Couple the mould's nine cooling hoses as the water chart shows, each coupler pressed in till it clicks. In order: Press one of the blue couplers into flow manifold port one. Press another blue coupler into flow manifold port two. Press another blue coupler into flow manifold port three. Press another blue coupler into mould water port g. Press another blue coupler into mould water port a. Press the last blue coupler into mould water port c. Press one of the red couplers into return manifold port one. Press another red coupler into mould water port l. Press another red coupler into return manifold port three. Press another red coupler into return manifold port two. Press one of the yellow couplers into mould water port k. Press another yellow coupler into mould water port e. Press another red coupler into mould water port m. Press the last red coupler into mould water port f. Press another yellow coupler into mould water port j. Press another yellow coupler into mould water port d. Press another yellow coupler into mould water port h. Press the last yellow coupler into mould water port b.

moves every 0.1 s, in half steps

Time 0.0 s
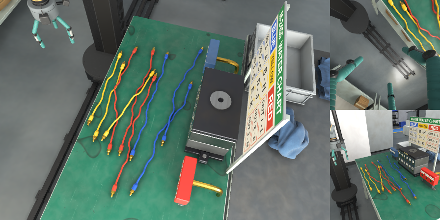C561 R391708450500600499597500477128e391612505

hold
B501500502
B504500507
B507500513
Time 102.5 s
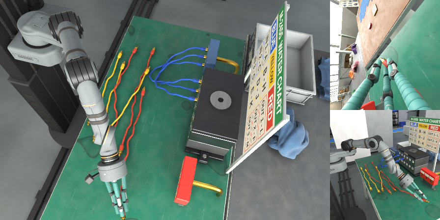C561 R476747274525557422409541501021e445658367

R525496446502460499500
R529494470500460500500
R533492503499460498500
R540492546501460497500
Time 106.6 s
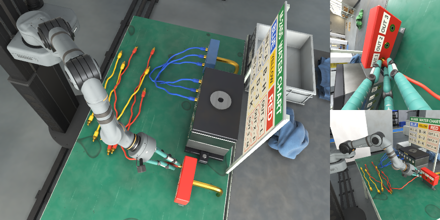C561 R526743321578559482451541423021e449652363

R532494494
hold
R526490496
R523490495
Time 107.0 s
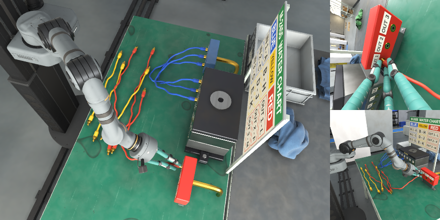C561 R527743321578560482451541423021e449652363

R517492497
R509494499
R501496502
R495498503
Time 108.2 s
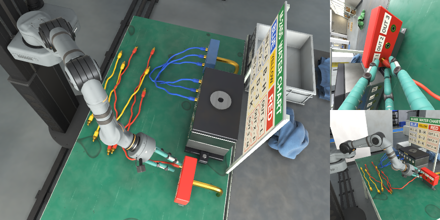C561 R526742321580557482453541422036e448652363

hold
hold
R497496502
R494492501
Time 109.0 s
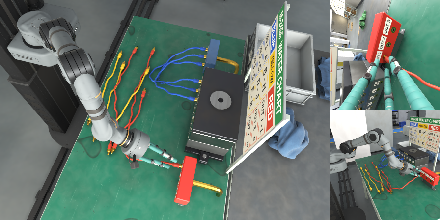C561 R519736323580557482453541422036e445645363

R453470530500488500497
R457482541502478499500
R464496551502470499500
R472508560502464499500
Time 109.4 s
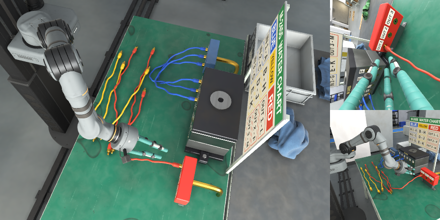C561 R510733333582557495467541415033e438639362

R475514565500460500500
R476516567500460500500
R476518567500460500500
R475518565503460501500
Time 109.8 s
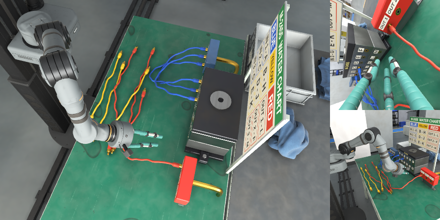C561 R505736347580557519492541409033e435641358

R475518565503460501500
R476520567500460500500
R475518565500462500500
R475518565500462500500
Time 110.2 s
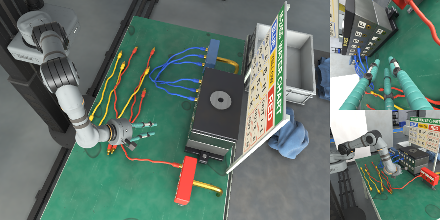C561 R499740361571557541518541411033e435645355

R477516564500462500500
R475518565500460500500
R475518565500462500500
R475518565501462502500
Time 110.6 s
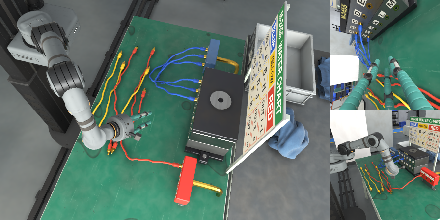C561 R493744375557557559543541419033e438649355

R477516564501462502500
R476518567500462500500
R476518567500462500500
R475520565500462500500
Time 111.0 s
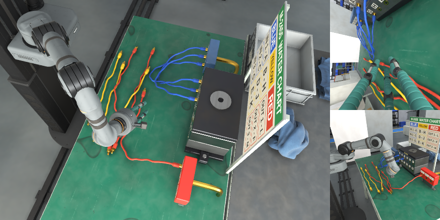C561 R488748389537557573564541435033e444653357

R477522562500464500500
R478524556500466500500
R484520546500472500500
R487516532501482502500
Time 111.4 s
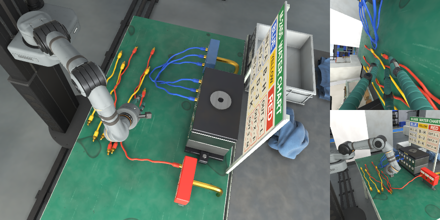C561 R484752400520557580577541451033e451658362

R493510516500490500500
R497504507
hold
hold
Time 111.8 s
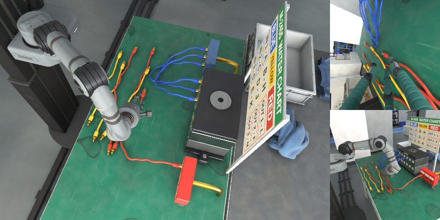C561 R483753402518557580579541454033e453659363

R503502508
R506504517498500501500
R509510532498498501500
R512514545500496500500
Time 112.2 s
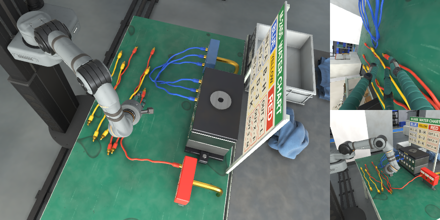C561 R484755407517557580579541454033e455659365

R512518549501496502500
R513522546
R510526539500498500500
R507528526
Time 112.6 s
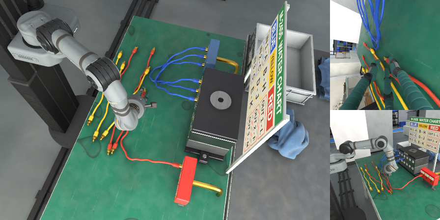C561 R487760416515557581580542456033e460662370

R504524514
R500522504
R500516500
R500510500
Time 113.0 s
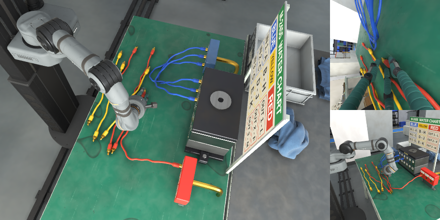C561 R487763417515556581580541456033e462666370

R500510500498500501490
R500510500498500501490
R500510500498500501490
R500508500498500501481
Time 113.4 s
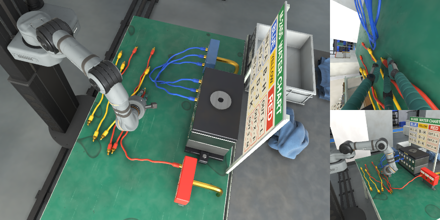C561 R487763417515557581580541457022e462666370

hold
hold
hold
hold
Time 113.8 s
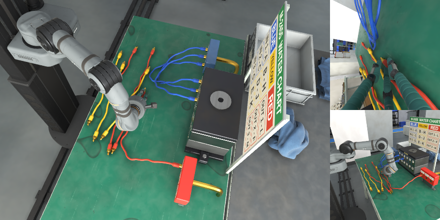C561 R487763417515557581580541456021e462666370

hold
hold
R501496502
R503486501
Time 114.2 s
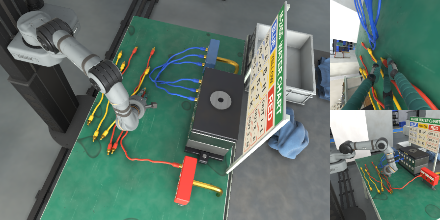C561 R487763417515557581580541456021e462666370

R504468495500506500500
R507452489500512500500
R512442478500520500500
R519440474503528501500
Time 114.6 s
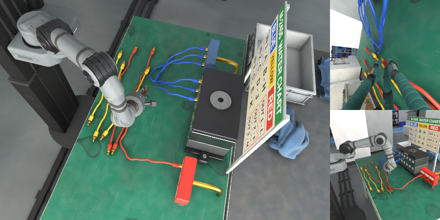C561 R490752414524558578574541447021e459656370

R525448468503534501500
R525458465502536499500
R525464465502536499500
R525468465502538499500
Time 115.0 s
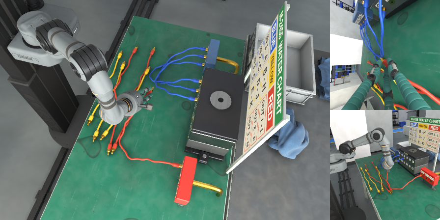C561 R495743407544557569557541429021e453646368

R527470464500538500500
R527472464500536500500
R525472465500536500500
R525472465500538500500
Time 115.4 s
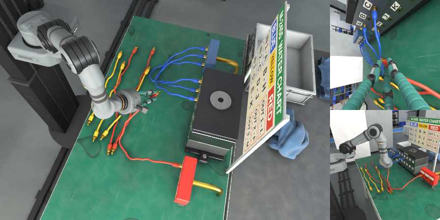C561 R501737399562558553535541416021e448638369

R525470465500538500500
R526470467502536499500
R527470464502538499500
R528472466500538500500
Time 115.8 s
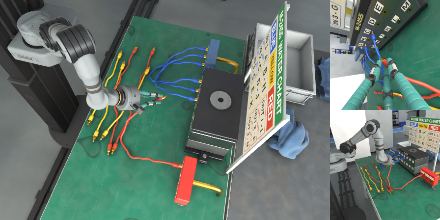C561 R507731391575557534509542410021e446631373

R526478467500538500500
R526486467500538500500
R527500464500538500500
R527518464500538500500
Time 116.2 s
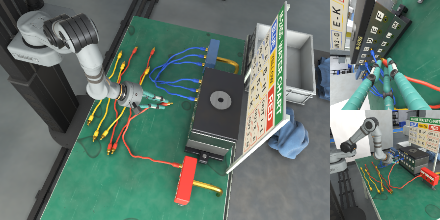C561 R512728385581557515487542410021e448628379

R528540466500538500500
R528556466500538500500
R528566466498536501500
R529566470498532501500
